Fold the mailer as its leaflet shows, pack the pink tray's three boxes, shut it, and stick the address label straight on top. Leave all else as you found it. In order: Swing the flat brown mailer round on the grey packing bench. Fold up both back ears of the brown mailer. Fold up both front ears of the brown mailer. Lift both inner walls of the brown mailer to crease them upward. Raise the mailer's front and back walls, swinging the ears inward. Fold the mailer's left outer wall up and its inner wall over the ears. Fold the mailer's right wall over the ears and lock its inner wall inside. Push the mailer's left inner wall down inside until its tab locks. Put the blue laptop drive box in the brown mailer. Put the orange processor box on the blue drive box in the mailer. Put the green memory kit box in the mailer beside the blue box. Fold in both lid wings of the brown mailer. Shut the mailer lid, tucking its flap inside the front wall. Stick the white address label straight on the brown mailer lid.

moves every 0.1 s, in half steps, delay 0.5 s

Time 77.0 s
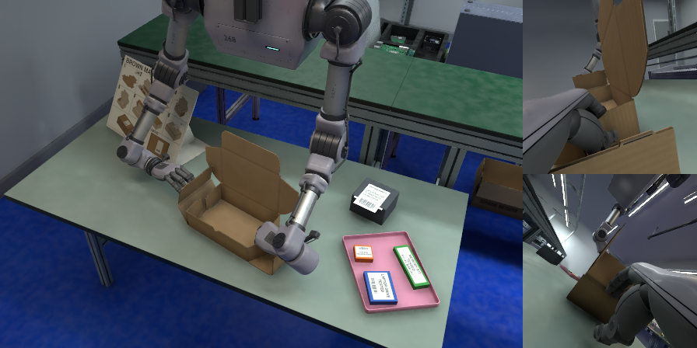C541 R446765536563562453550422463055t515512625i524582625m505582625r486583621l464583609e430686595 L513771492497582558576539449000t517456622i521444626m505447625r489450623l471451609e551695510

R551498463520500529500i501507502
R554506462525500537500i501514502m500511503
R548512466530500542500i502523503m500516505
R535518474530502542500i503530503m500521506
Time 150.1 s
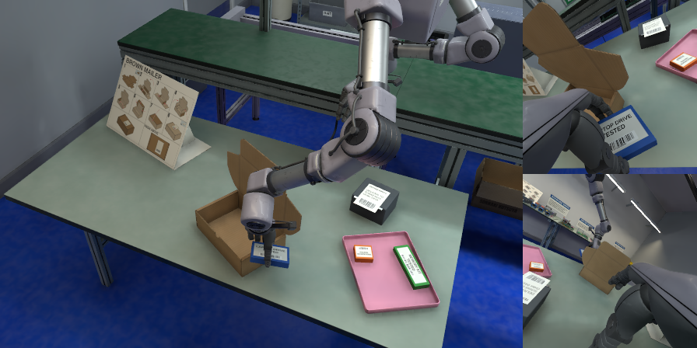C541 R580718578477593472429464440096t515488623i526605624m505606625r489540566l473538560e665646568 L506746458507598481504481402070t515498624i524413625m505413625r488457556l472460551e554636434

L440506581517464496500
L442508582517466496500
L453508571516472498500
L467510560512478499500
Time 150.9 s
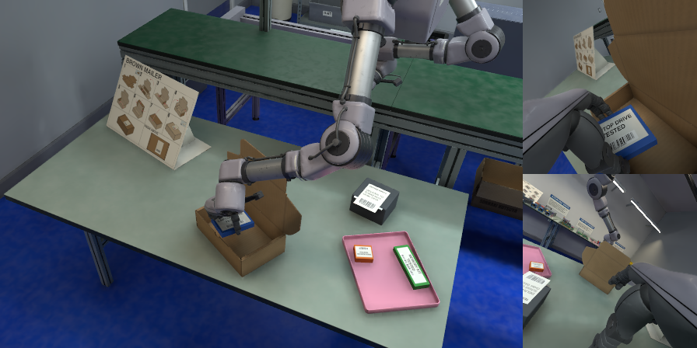C541 R580718579477593472429464439096t515488623i526605624m505606625r489540566l473538560e665646568 L480747489514598510554501416070t516498624i524413625m505413625r488457556l472460551e548654453

L520550515
L510558507
L503560503
L501558503
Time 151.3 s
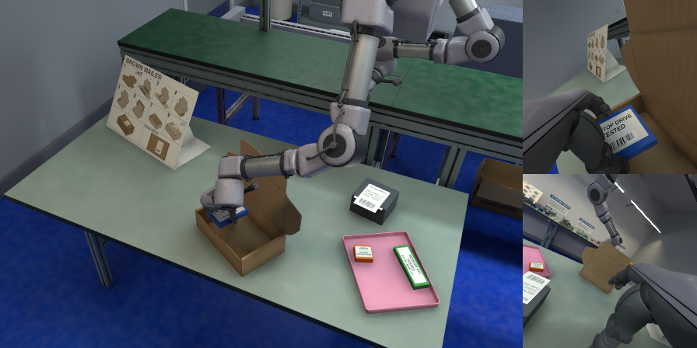C541 R580718578477593472429464439096t515488623i526605624m505606625r489540566l473538560e665646568 L479751499514598516561504421070t516498624i524413625m505413625r488457556l472460551e551659459

L502548501
L500534500
L499524497
L498516499
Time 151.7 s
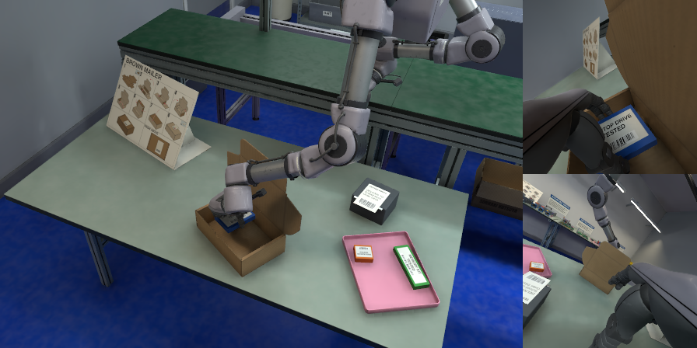C541 R580718578477593472429464439096t515488623i526605624m505606625r489540566l473538560e665646568 L483762502514598516562504421070t516498624i524413625m505413625r488457556l472460551e548663469

L500508500500500500500
hold
hold
hold
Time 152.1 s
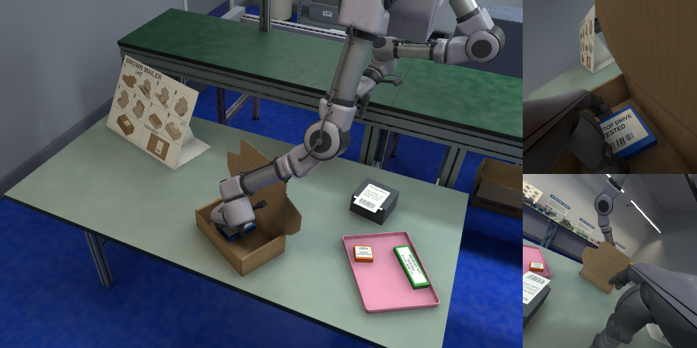C541 R580718578477593472429464440096t515488623i526605624m505606625r489540566l473538560e665646568 L483772502514598516562504421070t516498624i524413625m505413625r488457556l472460551e540664476

Lt500492500i500504500m500504500
Lt500499500i500500501m500501500
Lt500501500i500499500m500499500
Li500499500
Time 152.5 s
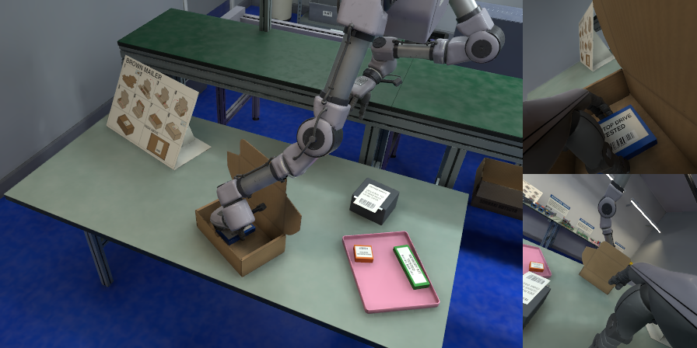C541 R580718578476593472429464440096t515488623i526605624m505606625r489540566l473538560e665646568 L483773502514598516562504421070t516498624i524413625m505413625r488457556l472460551e539664477

Lt500501500m500499500
Li500499500m500498500
Lt500504500i500495500m500494500
Lt500508500i501490500m500488500r500502504l500501504
Lt500512499i501489500m500486500r500501505l501502505
Lt499508499i501492500m500489500r500501505l501502506
L500500500t499501500m500496500r500501505l500501504
Lt500497501m500501500r500501504l500500503
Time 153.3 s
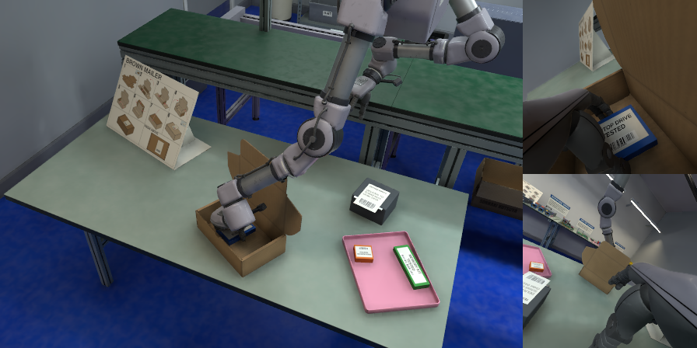C541 R580718578477593472429464440096t515488623i526605624m505606625r489540566l473538560e665646568 L483774502514598516562504421075t516501624i524411625m505411625r488457556l472460551e539664477

Lt500496501r500502504l500500502
hold
Lm500501500
hold
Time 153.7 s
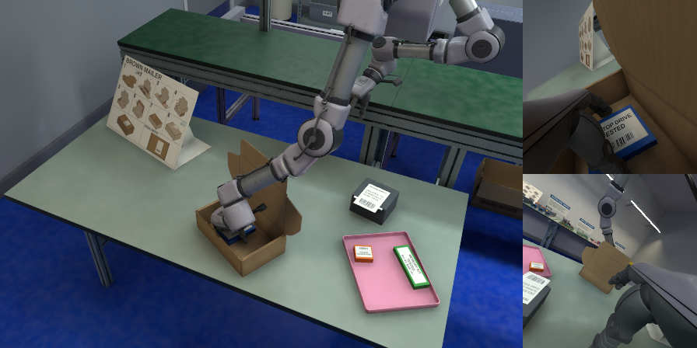C541 R580718578477593472429464440096t515488623i526605624m505606625r489540566l473538560e665646568 L483774502514598516562504421096t515512623i526399625m505396625r488458561l473462557e539664477

hold
hold
L501492498
L502476495
L506460492
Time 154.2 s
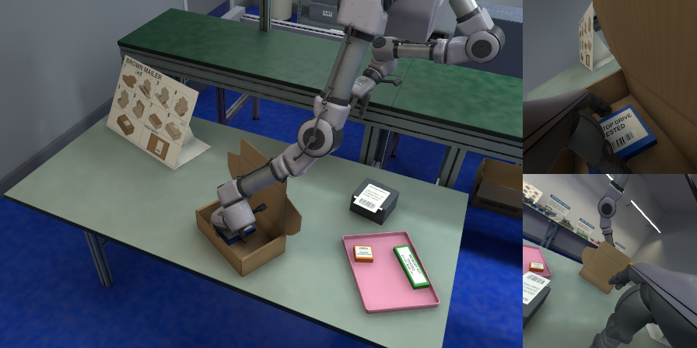C541 R580718578477593472429464440096t515488623i526605624m505606625r489540566l473538560e665646568 L483774502514598516562504421095t515508624i526398625m505398625r489460566l473462559e539664477

L506448492
L502438490
L500432485
L497434477
L498446471500502500500
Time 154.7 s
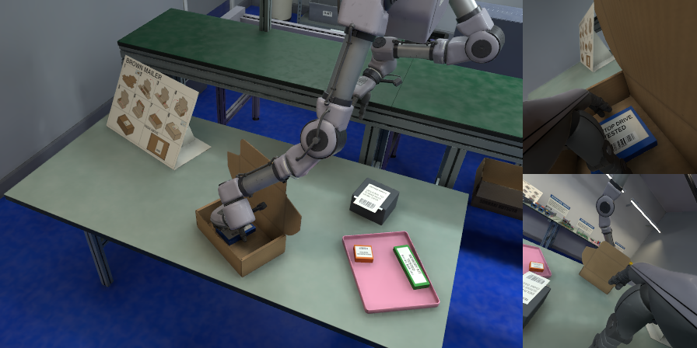C541 R580718579477593472429464440096t515488623i526605624m505606625r489540566l473538560e665646568 L484770501514598516562504421094t515508624i526398625m505398625r489460566l473462559e545664472

L507460459497508501500
L522472444495516502500
L537480431490524502500
L548484421487532505500
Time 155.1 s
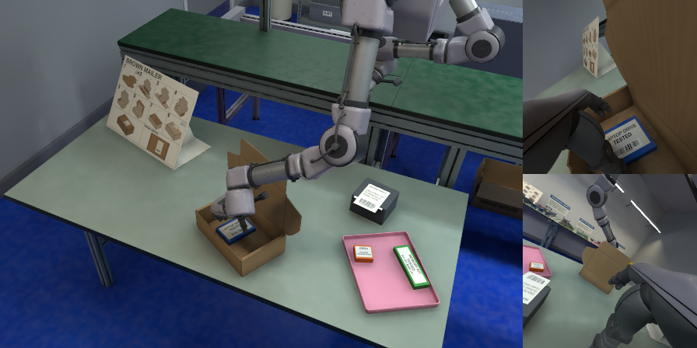C541 R580718579477593471429464440096t515488623i526605624m505606625r489540566l473538560e665646568 L484758499514598516562504421094t515508624i526398625m505398625r489460566l473462559e552660462

L557488416485538504500
L562490414484542502500
L561492420486542502500
L561494426488542501500
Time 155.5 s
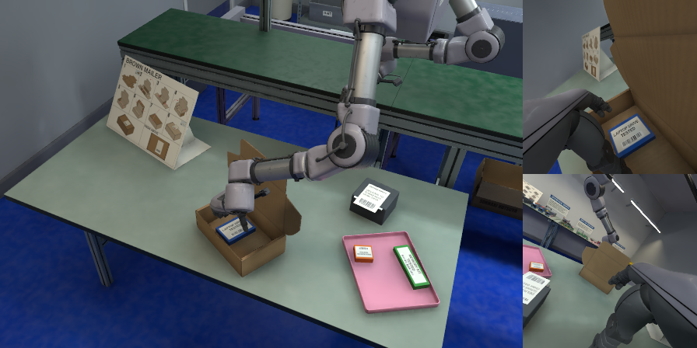C541 R580718578477593471429464440096t515488623i526605624m505606625r489540566l473538560e665646568 L487748488514598511555502416094t515508624i526398625m505398625r489460566l473462559e554649447

L565494432489544500500
L571494437487546499500
L579494441487550499500
L582496448487552499500
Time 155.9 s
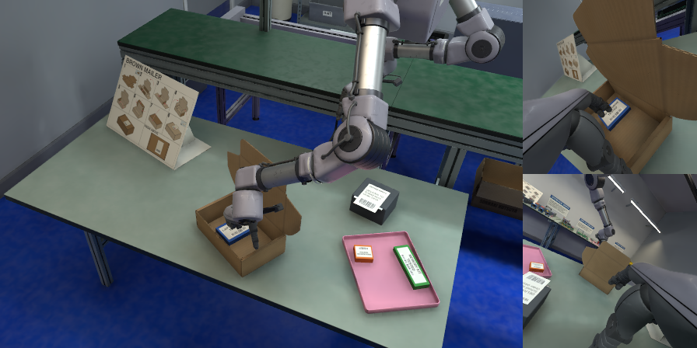C541 R580718579477593471429464440096t515488623i526605624m505606625r489540566l473538560e665646568 L499745469512599496528493404094t515508624i526398625m505398625r489460566l473462559e554637435

L582498457490554498500
L580498467493554497500
L575500478495554498500
L575502489496554494500
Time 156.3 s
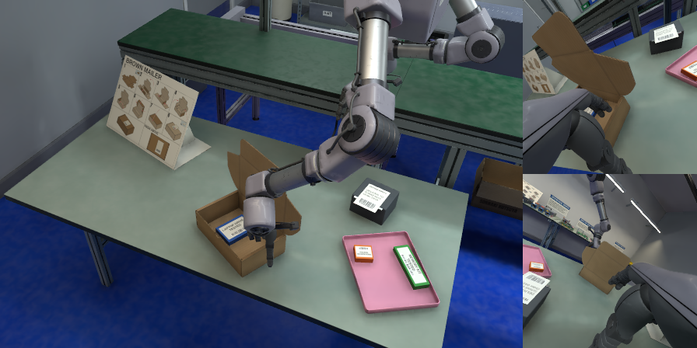C541 R580718578477593471429464440096t515488623i526605624m505606625r489540566l473538560e665646568 L512744456508599485500485401094t515508624i526398625m505398625r489460566l473462559e555630431

L578506501498554490500
L582512512499558488500
L585516520499558488500
L581516529498554486500
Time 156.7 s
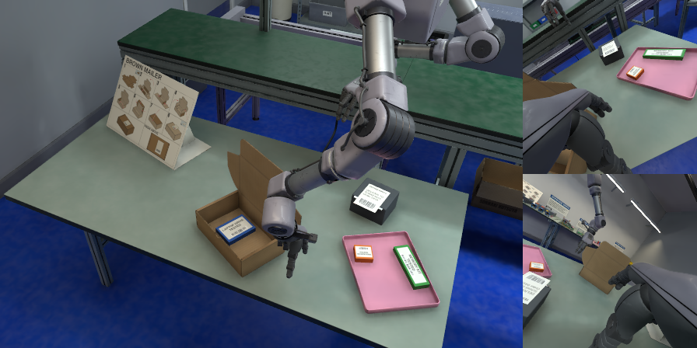C541 R580718578477593472429464440096t515488623i526605624m505606625r489540566l473538560e665646568 L530743445501597476461478411094t515508624i526398625m505398625r489460566l473462559e560624427

L575518537498548486500
L568520549499542487500
L564522563499538487500
L558526571499534487500
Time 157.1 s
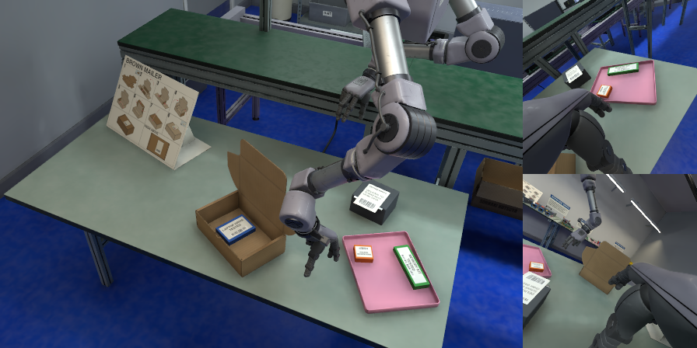C541 R580718578477593472429464439096t515488623i526605624m505606625r489540566l473538560e665646568 L549745446495597476422481440094t515508624i526398625m505398625r489460566l473462559e577631433

L559530580502532486500
L552530580502528486500
L547528577502526486500
L540524568501522487500
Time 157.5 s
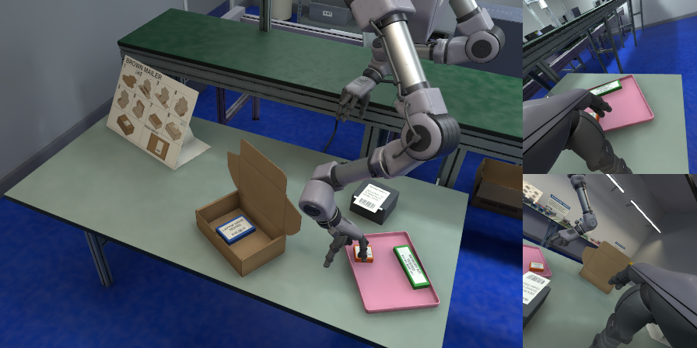C541 R580718579477593472429464439096t515488623i526605624m505606625r489540566l473538560e665646568 L565749454496597477405490471094t515508624i526398625m505398625r489460566l473462559e595643450

L528516545501516492500
L512506518
hold
hold
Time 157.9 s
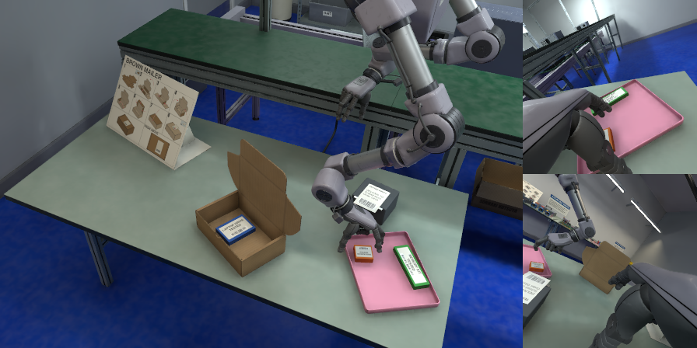C541 R580718578477593472429464439096t515488623i526605624m505606625r489540566l473538560e665646568 L576754469501598478400499492094t515508624i526398625m505398625r489460566l473462559e604651469

L500500500
hold
L503500499
hold
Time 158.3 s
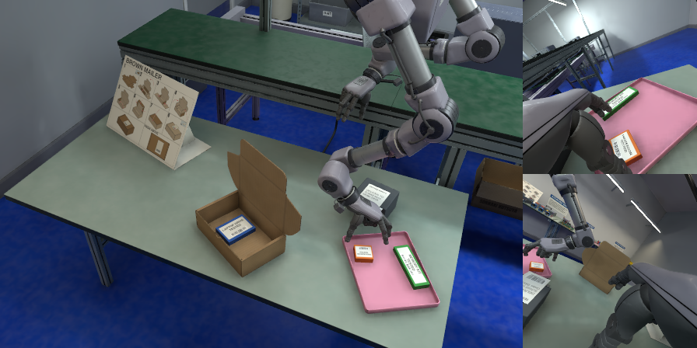C541 R580718579477593472429464439096t515488623i526605624m505606625r489540566l473538560e665646568 L582758479505598479400506504094t515508624i526398625m505398625r489460566l473462559e608655483

hold
hold
L500506500t500497500i500502500m500502500
L501514503t500494500i499505500m500505500
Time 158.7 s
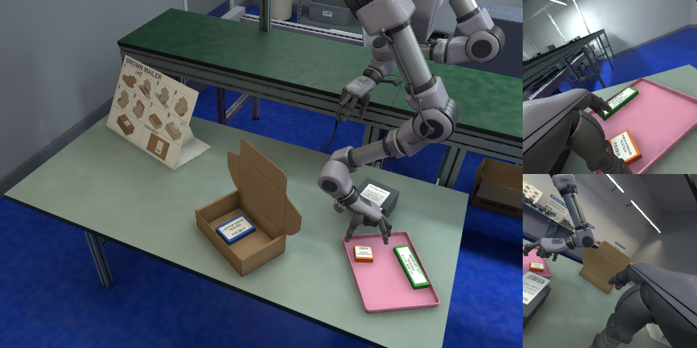C541 R580718578477593472429464440096t515488623i526605624m505606625r489540566l473538560e665646568 L582758479504598479400505504094t515508624i526398625m505398625r489460566l473462559e608655483

L501520503t500491500i499508500m500509500
L501524503t500490500i499510500m500511500
L501524503t500495500i499510500m500510500
L501526503t500494500i500504500m500505500
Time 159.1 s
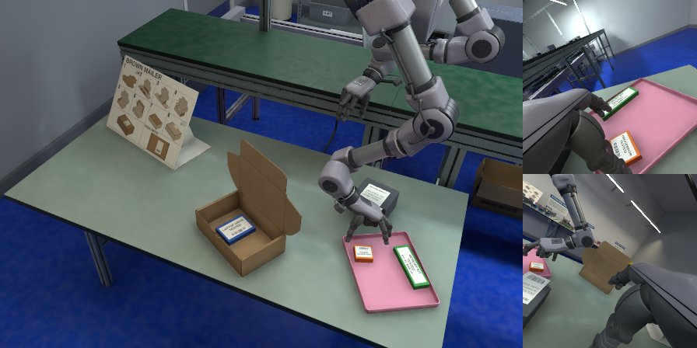C541 R580718578477593472429464440096t515488623i526605624m505606625r489540566l473538560e665646568 L583758479505598479400505504093t515507624i525399626m505399625r489460566l473462559e608655483

L504526502t500499500i500499500m500501500
L502526501t500493500i500501500m500502500
L500524500t500499500i500501500m500501500
L498524499t500498500i500501500
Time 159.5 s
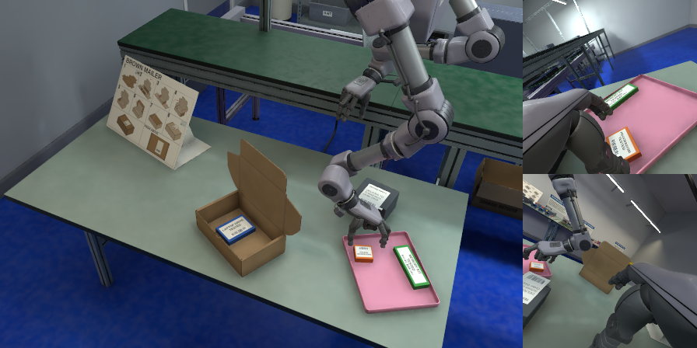C541 R580718578477593472429464440096t515488623i526605624m505606625r489540566l473538560e665646568 L583763480504598479400505504071t515497624i524410626m505410625r489460566l473462559e605657485

L500524500i500502500
L500520500
L499510502500498500500
L500504500
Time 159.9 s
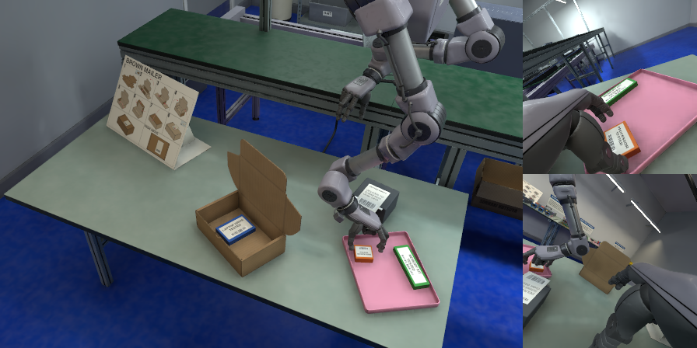C541 R580718578477593472429464440096t515488623i526605624m505606625r489540566l473538560e665646568 L583769480505598479400505504066t515493624i524411626m505412625r489460566l473462559e602659486

Lt499501500
hold
Lt499498500i500501500m500502500
Lt500495500i500504500m500505500
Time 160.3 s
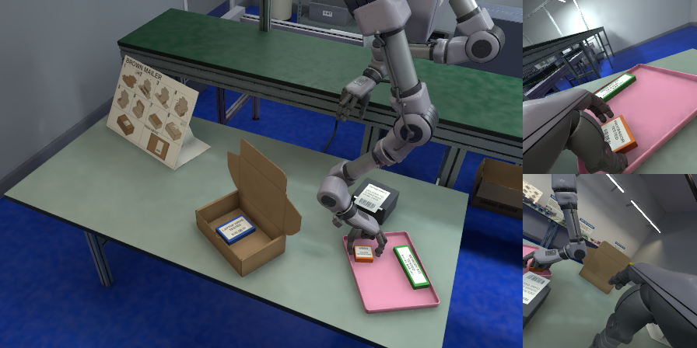C541 R580718578477593472429464440096t515488623i526605624m505606625r489540566l473538560e665646568 L583773480504598479400505503064t515492624i524414626m505413625r489460566l473462559e598662488

hold
Lt500495500i500504500m500505500
Lt500495500i500505500m500505500
Lt500495500m500505500
Lt500495500i500505500m500505500
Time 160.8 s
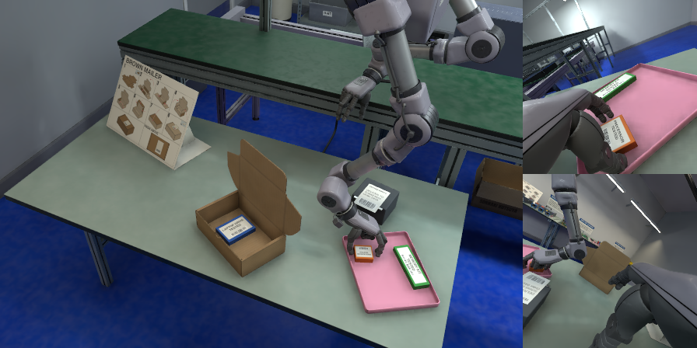C541 R580718578477593472429464440096t515488623i526605624m505606625r489540566l473538560e665646568 L583773480504598479400505503062t515492624i524415626m505415625r489460566l473462559e599661488

Lt500495500i500505500m500505500
Lt500495500i499505500m500505500
Lt500499500i500501500m500501500
Lt500493500i500502499m500502499
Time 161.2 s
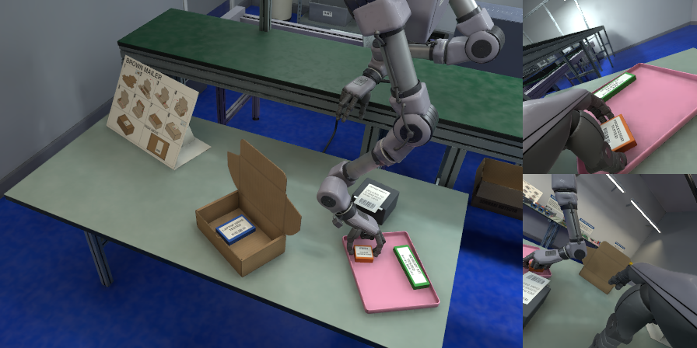C541 R580718578476593472429464440096t515488623i526605624m505606625r489540566l473538560e665646568 L583773480504598479400505503054t515490624i523421626m505421625r489460566l473462559e598662488

Lt500487499i500504499m500504498r500500497l500500498
Lt501482498i500507499m500506498
Lr500500497l500500497
Li499507499m500507499r500500497
Lr500500497l500500498
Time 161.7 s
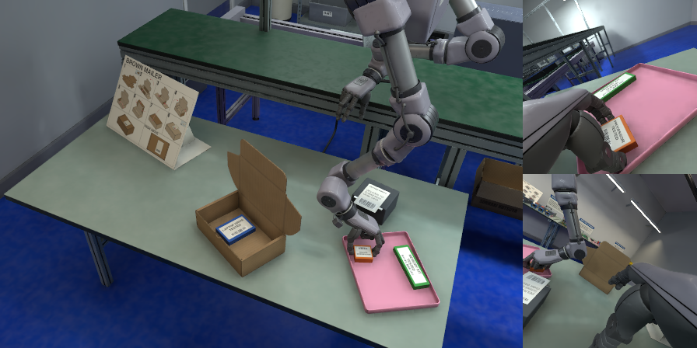C541 R580718578477593472429464440096t515488623i526605624m505606625r489540566l473538560e665646568 L583773480504598479400505503051t515490624i523424626m505424625r489460566l473462559e599662488

Ll500500498
Lr500499497l500500498
hold
Lr500499497l500499498
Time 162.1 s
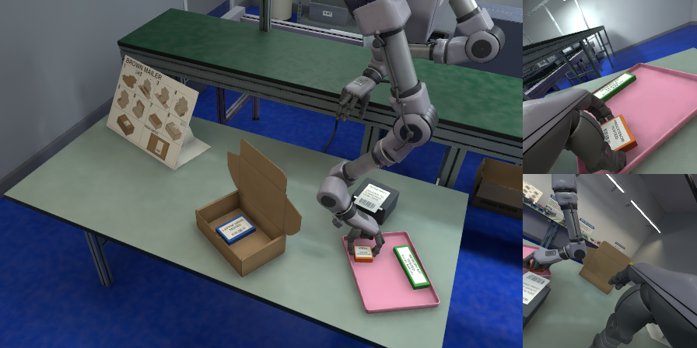C541 R580718578477593472429464440096t515488623i526605624m505606625r489540566l473538560e665646568 L583773480504598479400505503049t515488624i523425625m505425625r489460563l473462557e598662488

hold
hold
L502486501r500499499l500499498
L502472501
R500500500 L503456499
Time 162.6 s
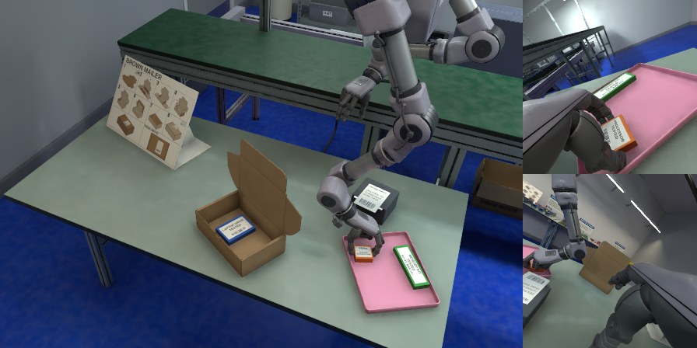C541 R580718578477593472429464440096t515488623i526605624m505606625r489540566l473538560e665646568 L583773480504598479400505503048t515488624i523425625m505425625r488459558l473462554e598662488

L499446497r500499499l500499499
L494448489499496502500
L482456477498492504500
L468462460497484507500
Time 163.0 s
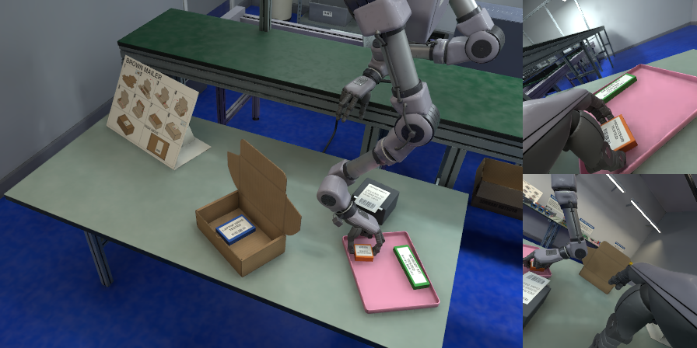C541 R580718578477593472429464440096t515488623i526605624m505606625r489540566l473538560e665646568 L583770480504598479400505503048t515488624i523425625m505425625r488458556l472461551e601660487

L455468443497478512500
L445472432497472516500
L436474426497466516500
L435476430498464514500
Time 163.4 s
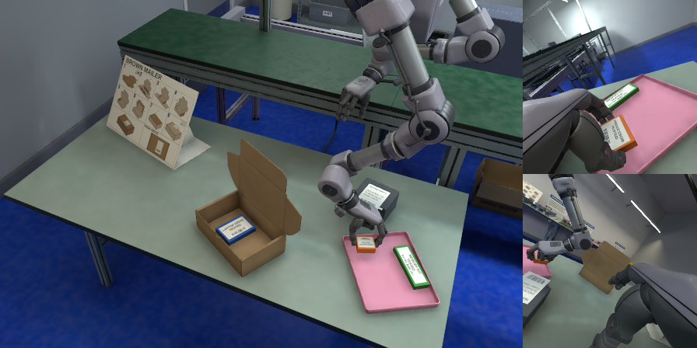C541 R580718579477593471429464440096t515488623i526605624m505606625r489540566l473538560e665646568 L581759478504598479400504500048t515488624i523425625m505425625r488457555l472460551e606655481

L432476435499464513500
L433478444500462511500
L432478455500460511500
L426478465500456511500
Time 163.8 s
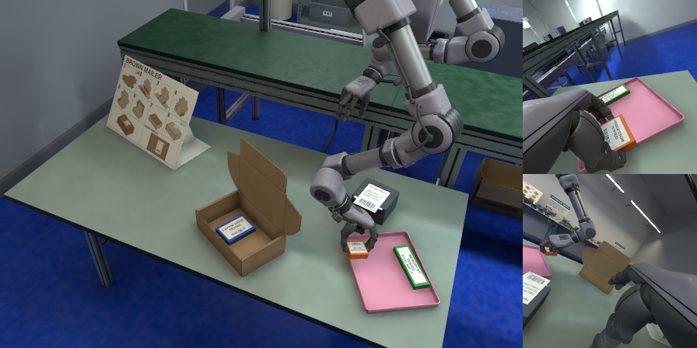C541 R580718579477593471429464440096t515488623i526605624m505606625r489540566l473538560e665646568 L570753464498597476402493479048t515488624i523425625m505425625r488457555l472460550e600648459

L420480474502452510500
L415482480502450510500
L414484486501448512500
L417488494501450512500
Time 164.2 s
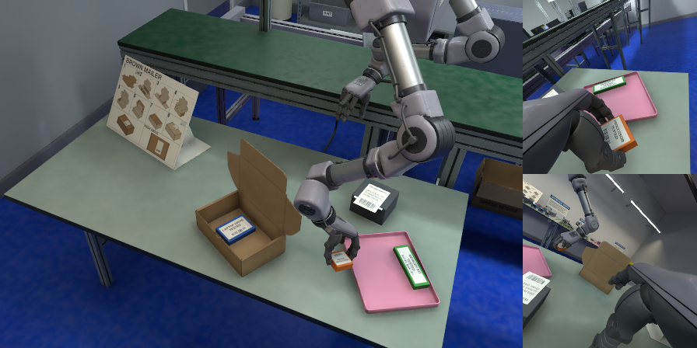C541 R580718578476593471429463440096t515488623i526605624m505606625r489540566l473538560e665646568 L555748451496597474414484452048t515488624i523425625m505425625r488457555l472460550e583638439

L423492501502452510500
L426496509506454507500
L427500516507454505500
L423500525507452503500
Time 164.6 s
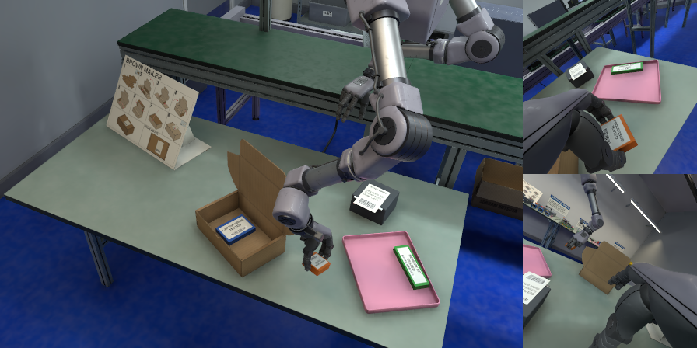C541 R580718578476593471429463440096t515488623i526605624m505606625r489540566l473538560e665646568 L537744447499596474439478424048t515488624i523425625m505425625r488457555l472460550e566628429

L423500532510452502500
L422500538510454502500
L423502545513454501500
L429502552513458499500
